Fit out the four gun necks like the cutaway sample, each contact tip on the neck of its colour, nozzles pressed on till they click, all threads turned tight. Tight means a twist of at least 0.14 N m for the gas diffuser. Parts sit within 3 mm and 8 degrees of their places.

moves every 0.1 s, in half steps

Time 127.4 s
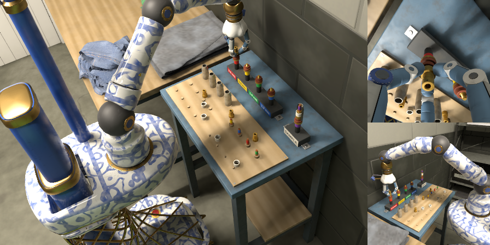C548 R521749555500600500550500413015t500485646i512508646m485507646e463664504

R501500501500624500500
R501500501499624499500
R500500500499624499500
R500500500500624500500i490493494m513491492
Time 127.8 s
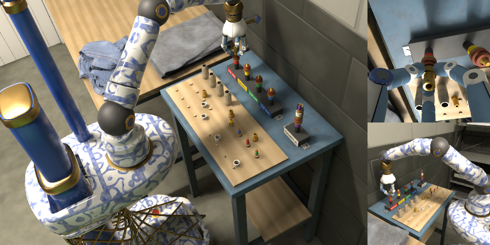C548 R521749555500600500474500403015t500486646i513508646m485508646e459665508

R500500500501616499500
R501500501499576499500
R501500501499530499500
hold
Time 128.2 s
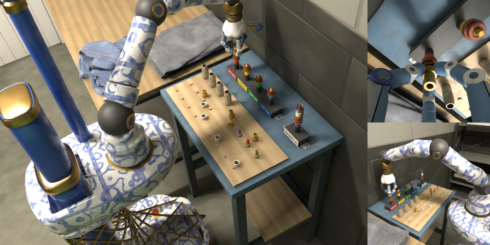C548 R521749555500600500426500432015t500486646i514508646m486508646e457667510

Ri487493493m512490493
Rt500507497i490495495m509493495
Rt500502499i497498499m503497499
R501500501500492500500t500499500i501500500m499500500
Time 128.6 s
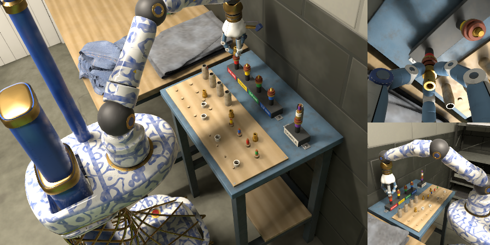C548 R521749555500600500427500432016t500486646i514509647m486509646e457666510

R500500500500468500500t500499500i501500500m499500500
R500500500500440500500t500498500i502500500m499501500
R500502500500410500500t500498500i501500500m499501500
R501502499500388500500m499501499
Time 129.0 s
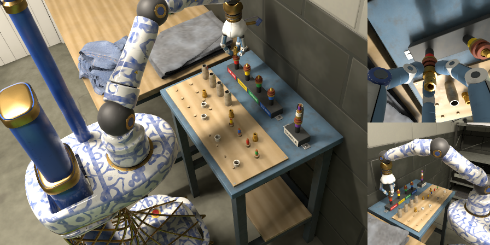C548 R521749556501600500467500405020t500483646i516509647m483510647e458666509

R501500499499376501500
R500498497499374501500
R500500500500374500500
R500500500501376501500
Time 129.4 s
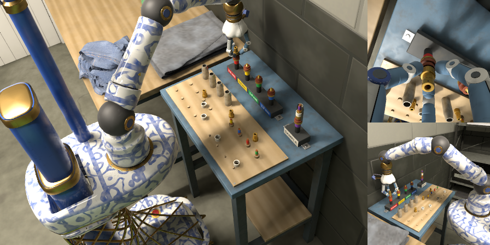C548 R521749556501600500544499410021t500483646i516509647m483510646e462664505

R500500500501376501500m501500500
R499500499500376500500
R499500499500376500500
R500500500500374500500
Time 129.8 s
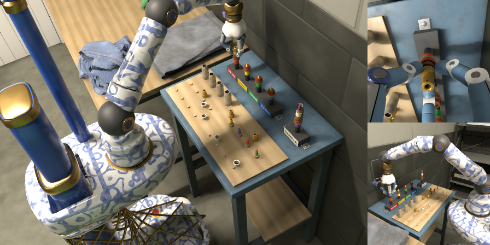C548 R521749556501600500599499489021t500482646i516509647m484510646e466663501

R501500499500374500500
R501500499500376500500
R501500499499376501500t500501499
R500500500499376501500
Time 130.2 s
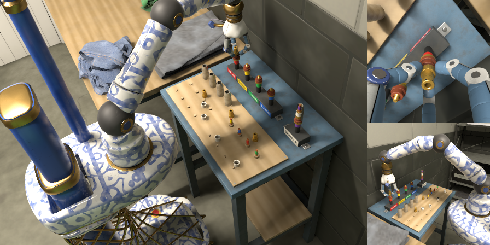C548 R521749555500600500570500571021t500482646i516509647m484510646e470663497

R500500500500376500500
R500500500501376501500t500502499
R500500500501374501500
R500500500500374500500
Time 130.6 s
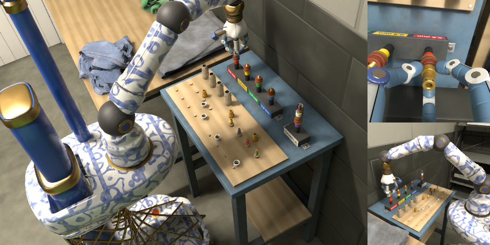C548 R521749555500600500488500599021t500483646i516509647m484510646e475664494

R499500499500374500500
R500500500500376500500i500500499
R500500500500376500500
R499500501500376500500
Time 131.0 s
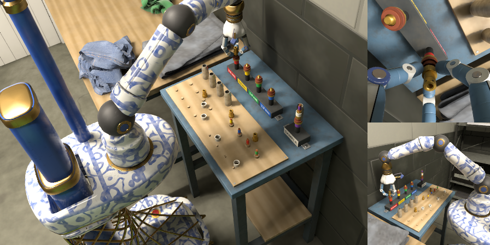C548 R521749555500600500415501552021t500483645i516510646m484510646e479665490

R499500499501376501500t500500501
R500500500501376501500
R500500500503374500500
R500500500501374499500
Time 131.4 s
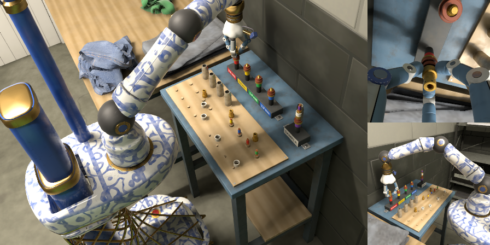C548 R521749556500600500406500466021t500483646i516510646m484510646e483668487

R499500499501376499500t500499500
R499500499500384500500
R500500500500424500500t500498500
R500500500i501500501m499500501
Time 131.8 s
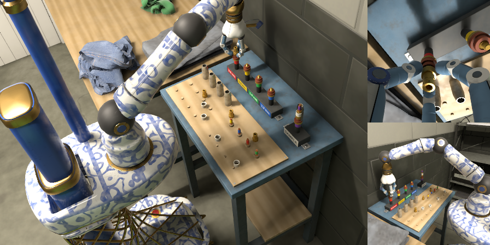C548 R521749555501600499446500416021t500482646i516510646m484510646e486670485

hold
Rt500499500
Rt500502500i498499500m502499500
Rt500504500i495497500m504498500
hold
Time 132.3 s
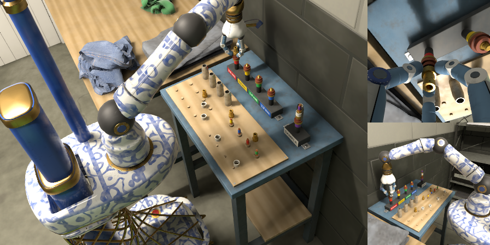C548 R521749555501600500447500415019t500483646i515509647m485509647e486670485

Rt500505500i495497500m504497500
Rt500502499i496498498m503498499
Rt500506497i491495495m508495496
Rt500509495i486492492m513493493
Rt500510495i485492491m514492492
R500498500501504501500t500508496i488494493m511494493
R500498500500530500500t500506497i490495494m509495495
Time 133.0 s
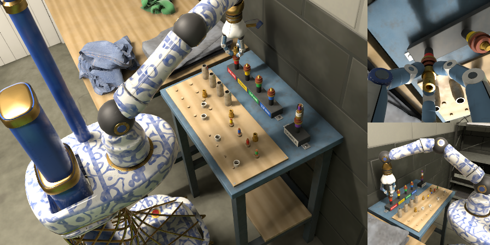C548 R521749555500600500447500415015t500485646i514507647m486508646e486670485

R499498499500562500500i490495495
R499496499500592500500t500507497i489495495m510494495
R500496500500614500500t500508496i487494493m511493494
R500498500499622501500t500510496i486494493m512493494
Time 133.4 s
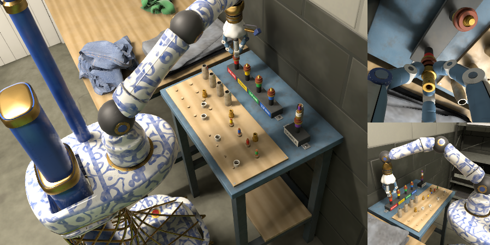C548 R521749555500600500413500450016t500484646i514507647m486508646e483668486

R500498500499626501500t500510495i485493492m513492493
R500498500499626499500
R499498501499624499500i486493492
R500496500500624500500
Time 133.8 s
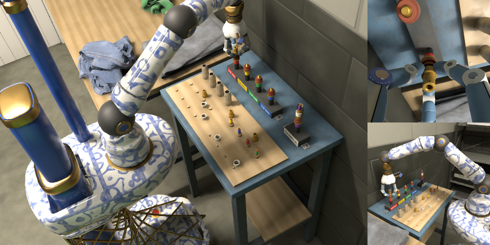C548 R521750555501600500412500547015t500485646i514507647m486508646e479665490

R500496500499626501500
R500498500499626501500
R500498500500626500500
R500496500499624499500
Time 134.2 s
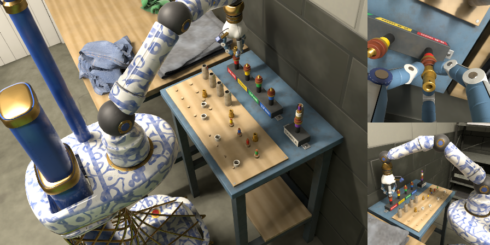C548 R521750555500600500482500598015t500485646i514507647m487508646e475664493

R500496500499624499500
R500498500500624500500
R500498500500624500500
R500498500500624500500
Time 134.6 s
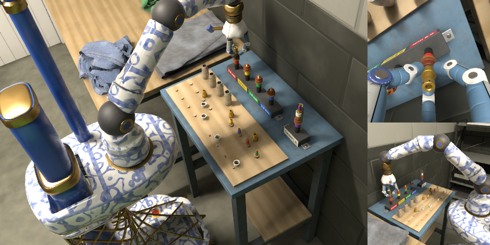C548 R521750555500600500566500576015t500484646i514507646m487507646e471663497

R500496500500626500500
R500496500500626500500
R500498500500626500500
R500496500500624500500
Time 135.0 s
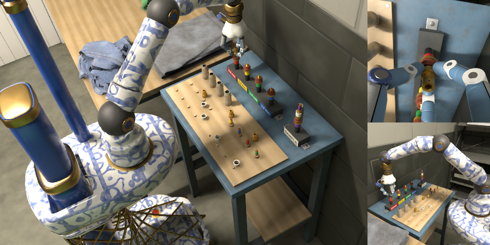C548 R521750555500600500600500495015t500484646i513507646m486507646e467663501

R500496500500624500500
R500496500499624499500
R499496499499626499500
R500496500500626500500
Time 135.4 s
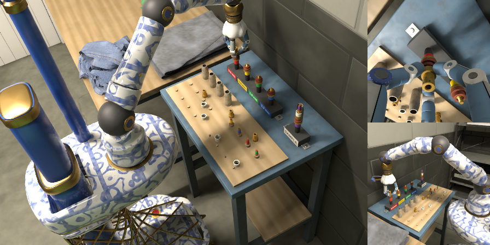C548 R521750555500600500559500419015t500484646i513508646m486507646e463664504

R500496500501626499500
R500496500500624497500
R499496499499624499500i488492493m513493492
R500496500500624500500
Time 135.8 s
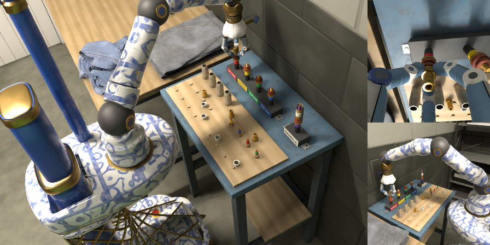C548 R521750555500600500473500404015t500485646i513507646m486508646e459665508

R500496500500618500500
R500496500500576500500
R500496500500530500500
Rt500508496i488495494m511493494
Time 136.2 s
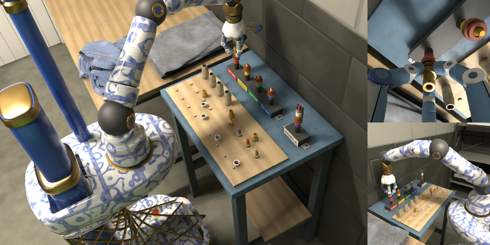C548 R521750555500600500426500433015t500485646i514507646m487508646e457667511

Rt500507497i490496495m509494495
Rt500506497
hold
R500494500
hold
R500494500
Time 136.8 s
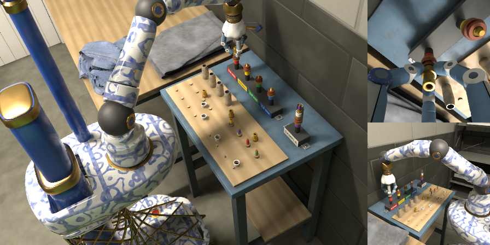C548 R521750555500600500426500433016t500485646i514508647m486508646e457667511

Rt500507496i489494494m510494494
hold
Rt500506497i490495495m509494495
Rt500503499i495497498m505497498
Rt500500501i499500500m500499500
R499494499500484500500t500499500i501500500m499500500
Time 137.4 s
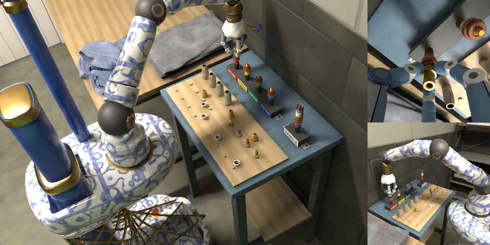C548 R521749555500600500426500433017t500484646i515508647m486508647e457667510

R499496499500456500500t500498500i501501500m499501500
R500500500500424500500t500498499i501501499m499501499
R500502500500396500500
R501500499500380500500
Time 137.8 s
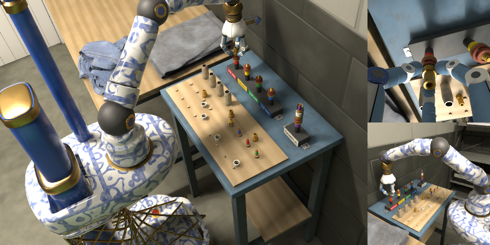C548 R521749555500600500478500402021t500482646i516509647m484509646e458665508

R500498497500376500500m499500500
R500500500500376500500i501500500
R500500500500376500500
R500500500500376500500t500499501
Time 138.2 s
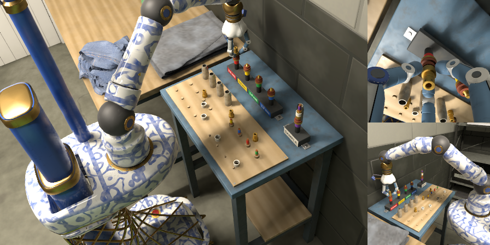C548 R521749555501600500562500422022t500482646i517509647m484509646e462664504

R499500499500376500500i501501500m499501500
R500500500499374501500t500499501
R500500500499374501500
R501500499501376501500
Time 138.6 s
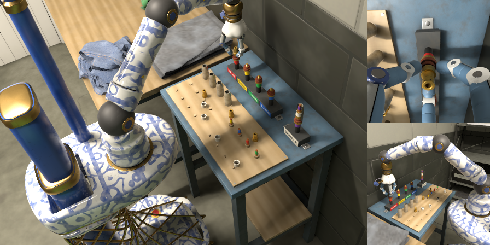C548 R521749555501600500600499500024t500480647i517510647m483510646e466663501

R501498499501376501500
R501498499500376500500
R500500500500376500500
R500500500500374500500
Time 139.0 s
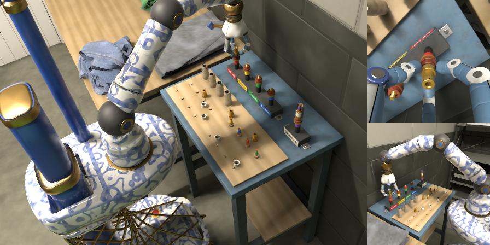C548 R521749555500600500563500578024t500480647i517510647m483510646e470663497

R500500500500374500500
R500500500500376500500
R499500499500376500500
R499500499500376500500
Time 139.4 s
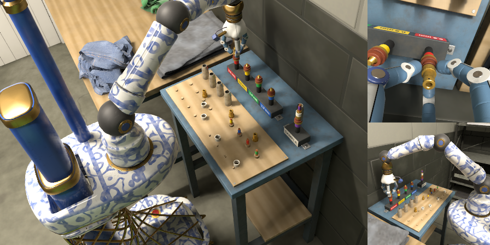C548 R521749555501600500478500597024t500480647i517510647m483510646e474663493

R500500500500374500500
R500500500500376500500
R500500500500376500500
R500500500500376500500
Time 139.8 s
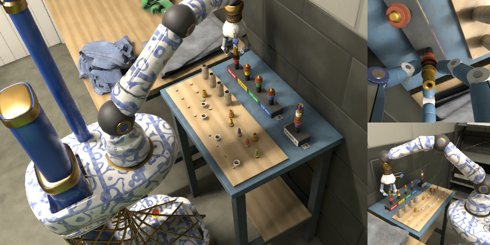C548 R521749555501600500410501544024t500480647i517510647m483510646e479665490

R500500500501374501500
R500498500501374501500
R500500500500374500500
R500500500501376499500
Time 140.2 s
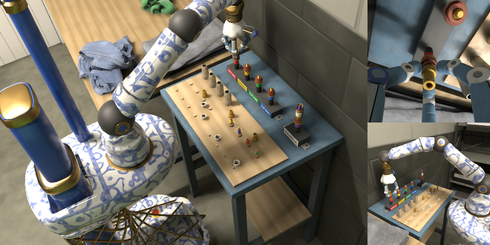C548 R521749555500600499410500456024t500480647i517510647m483510646e483668487

R500500500503376500500
R500500500501402501500
R500500500500450500500
R500500500500486500500
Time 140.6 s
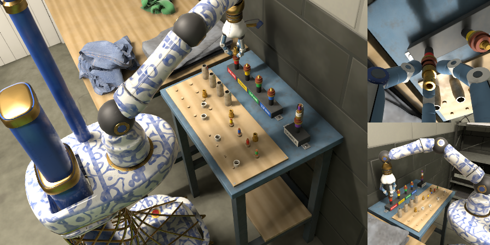C548 R521749555500600500447500415024t500480647i517510647m483510646e486670485

hold
hold
Rt500505500i496497500m503498500
hold
Rt500505500i496497500m503498500
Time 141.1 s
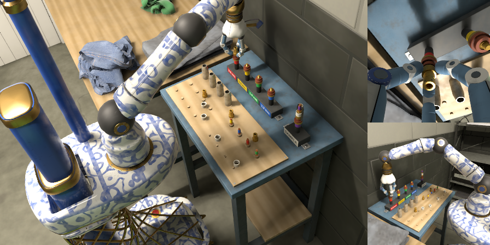C548 R521749555500600500447500415019t500484647i515509647m484509646e486670485

Rt500500499i499500500m504498501
Rt500502499i497498499m502499500
Rt500507497i492495496m506496497
Rt500509496i489493494m509495494
hold
R499500499500516500500i490494495
R499500499500546500500t500507497
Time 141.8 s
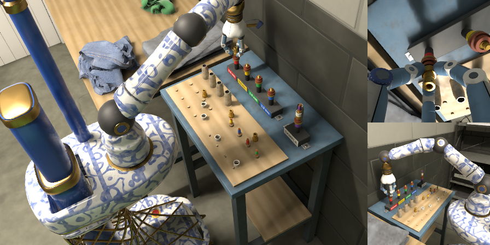C548 R521749555500600500444500417015t500485646i514508646m486508646e486670485

R499500499500578500500
R499500499500604500500
R500500500499618499500t500509496i488494494m509494495e486490512
R500500500497624500500t500510495i486494493m510493494
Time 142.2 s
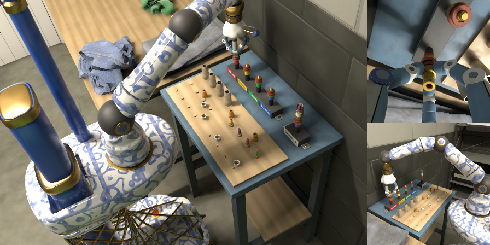C548 R521749555501600500404501472015t500485646i514507646m487508646e483667487

R500500500499626501500t500511495m511492493
R499500499500626500500
R499500499500624500500i486493492
R500500500499624501500
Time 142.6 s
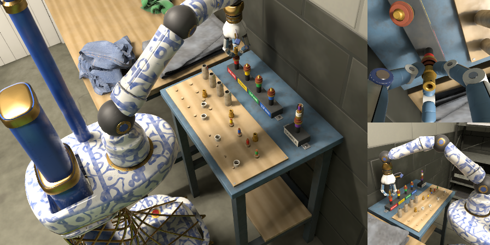C548 R521749555501600500412500548015t500485646i514507646m487508646e479665490

R500500500499626501500
R500500500500626500500
R500500500499624499500
R500500500499624499500
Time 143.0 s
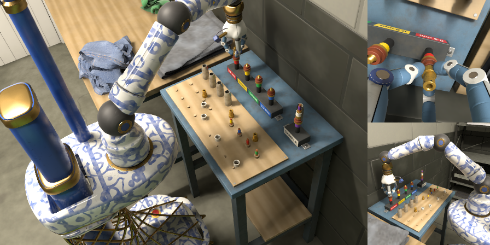C548 R521750555500600500494500600015t500485646i514507646m487508645e475664493

R500500500500626500500
R500500500500626500500
R501500501500626500500
R501500501500624500500
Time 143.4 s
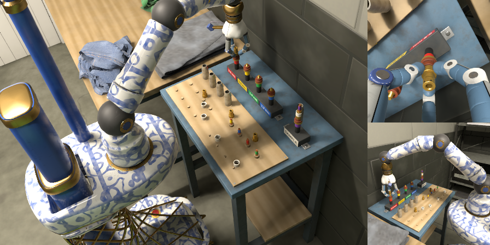C548 R521750555500600500574500567015t500485646i514507646m487508645e470663497

R500500500500624500500
R500500500500624500500
R500500500500626500500
R500500500499626499500
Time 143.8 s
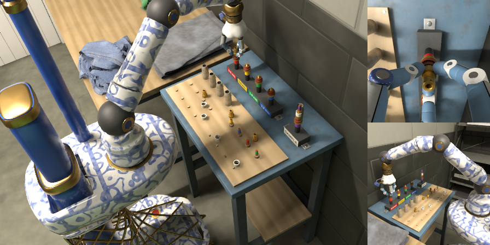C548 R521750555500600500599500484015t500485646i514507646m487508645e467663501

R501500499499624499500
R501500499500624500500
R501500499500624500500
R500500500499626499500i486494493m511492494
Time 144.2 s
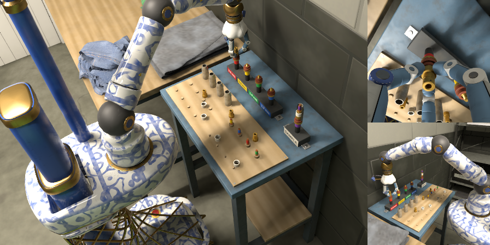C548 R521750555499600500549501413015t500485646i514507646m486508645e463664504

R500500500499626499500
R500500500499624499500
R500500500500624500500
R500500500501624499500
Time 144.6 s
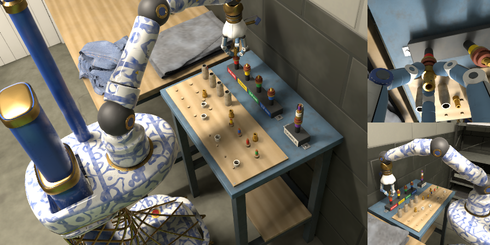C548 R521750555500600500462500408015t500485646i513508646m486508646e459665508

R499500499501598499500
R499500499499552499500
hold
hold
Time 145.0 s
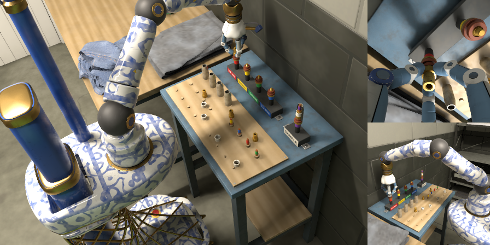C548 R521750555501600500425500434015t500485646i513508646m486508646e457666510

Rt500507497i491496496m507494496
Rt500504498i495498498m504497498
Rt500501500i499500500m501500500
R500500500500488500500t500499500i501500500m499501500
R500500500500470500500t500499500i501501500m499501500
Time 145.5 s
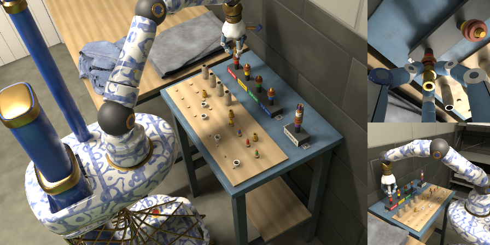C548 R521750555501600500430500429018t500484647i515508647m485508646e457666510

R500500500500438500500t500498499i502501499m498501499
R500500500500406503500
R501498499499384501500m499501500
R500498500500376500500t500499500
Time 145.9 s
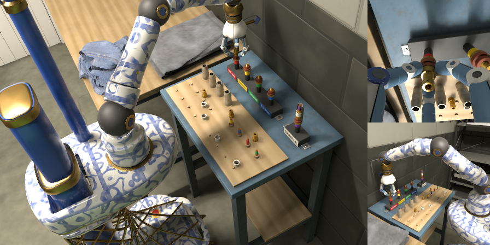C548 R521750555500600499491499400021t500482646i516509646m483509646e460665508

R500498500501376501500t500498501i501501501m500500501
R500500500501374501500
R501500499500374500500
R499500499500376500500
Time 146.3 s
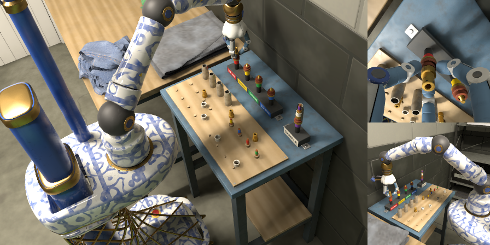C548 R521750555500600500573499431023t500480647i517510647m483509646e463663504

R500498500500376500500m499501500
R500500500501376501500
R500500500501374501500
R500500500500376500500
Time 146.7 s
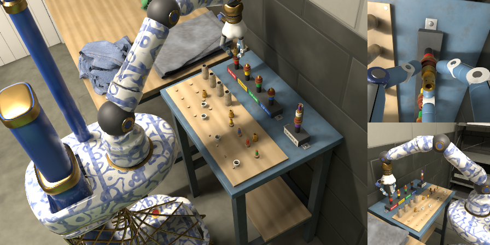C548 R521750555500600500599500514024t500480647i517510647m483510646e467663500

R501498499500376500500
R501500499500376500500
R500500500500374500500
R499500501500376500500
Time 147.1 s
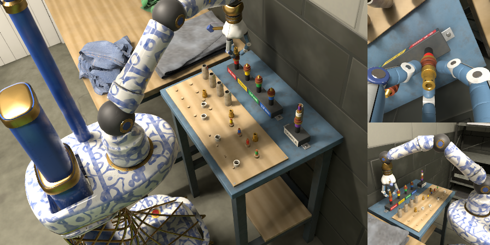C548 R521750555501600500551499586024t500480647i517510647m482510646e471663496

R500500500500376500500
R501500499500376500500
R500500500500374500500
R500498500500374500500
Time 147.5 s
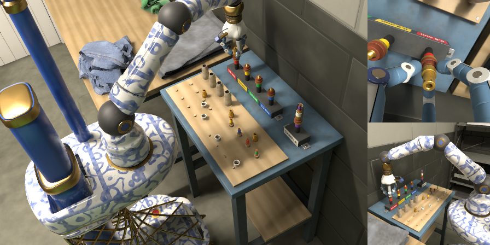C548 R521750555501600500465500594024t500480647i517510647m482510646e476664492

R499498499500376500500
R499500499500376500500
R500500500500374500500
R500500500500374500500
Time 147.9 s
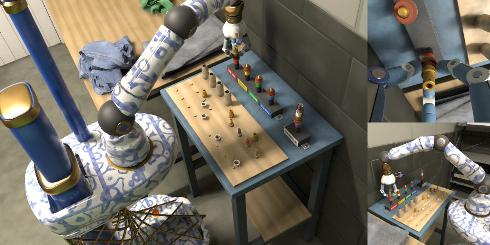C548 R521750555501600500405500531024t500480647i517510647m482510646e480666489

R500500500500376500500
R500500500501376501500
R500500500501376501500
R500500497503374500500
